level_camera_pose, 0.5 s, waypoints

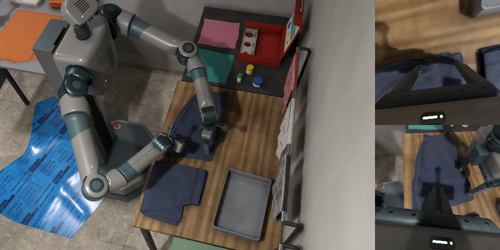R -67 1543 907, 32 77 55, 85 1 -52, 11. L 86 1598 919, 6 100 -2, -30 0 -95, 114. Base. Camera 2436, -2 84 54, 100 2 0
R483886477532577555585501448011 L521900480506600498470500405114 B500500500

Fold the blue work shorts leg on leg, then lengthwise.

R479886476537586536568502427014 L521895485506600497452500412114
